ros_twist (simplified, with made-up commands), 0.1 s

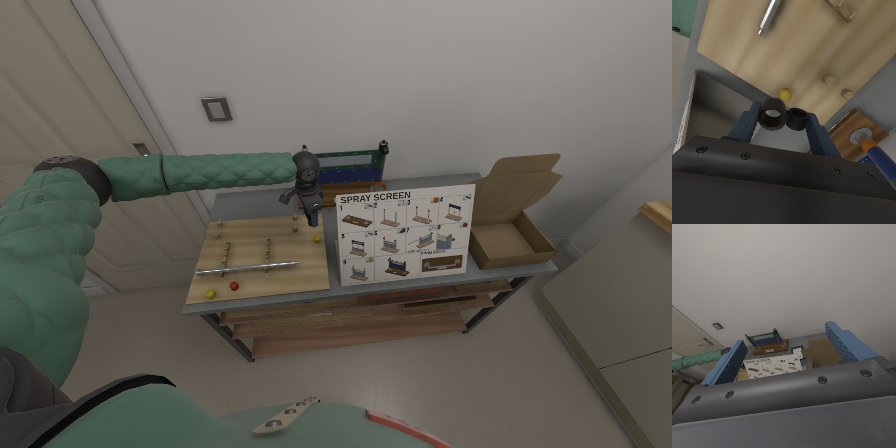R 538 -536 1616, 86 41 -31, 39 -91 -12, 110. L 719 181 964, 0 0 -100, 82 58 0, 61. Base. Head 8 48. Camera 140 8 1599, 66 10 -75, 14 -99 0

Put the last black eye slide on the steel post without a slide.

right_twist: {linear: {x: 0.000, y: 0.000, z: 0.000}, angular: {x: 0.00, y: 0.00, z: 0.00}}
right_gripper: {position: 0.110}
left_twist: {linear: {x: 0.053, y: 0.025, z: 0.072}, angular: {x: 0.00, y: -0.01, z: 0.72}}
left_gripper: {position: 0.051}
cmd_vel: {linear: {x: 0.000, y: 0.000}, angular: {z: 0.00}}
head: {pan: 0.00, tilt: 0.00}
